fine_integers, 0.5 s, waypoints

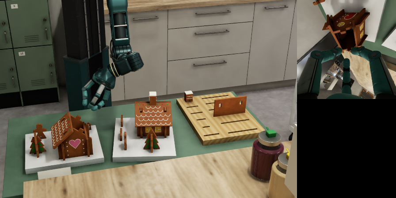R 235 -408 202, -13 -70 -70, 97 7 -25, 27, tips 0 -22 153, 19 11 152, -19 11 153. Base. Camera 1235 -1546 1030, -47 74 -47, 84 53 -1
23474,-40830,20236,16707,19851,-9486,2664,0,-2164,15263,1879,1085,15234,-1863,1076,15252,0,0,0

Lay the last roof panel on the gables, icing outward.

30167,-27524,22440,9263,24905,-6996,2637,0,-2161,15267,1857,1056,15222,-1845,1081,15255,18,1,0
